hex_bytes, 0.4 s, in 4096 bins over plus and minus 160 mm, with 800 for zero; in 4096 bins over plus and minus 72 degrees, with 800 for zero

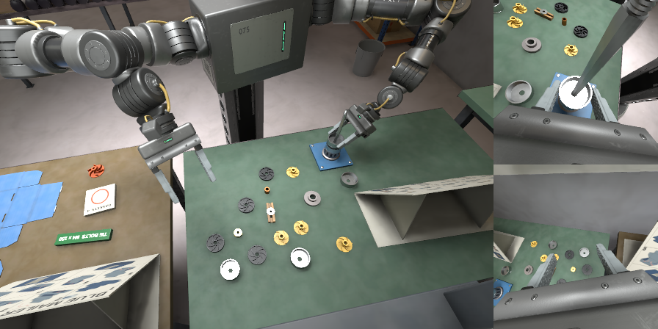R -135 440 263, 40 71 -58, -83 0 -56, 76. L 292 691 599, -68 70 -20, -28 0 96, 57. Base. Camera 790, -4 81 58, 100 5 0

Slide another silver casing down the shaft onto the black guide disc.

7FE804801800800800AC08088068077FD7F37FF4EA800800800
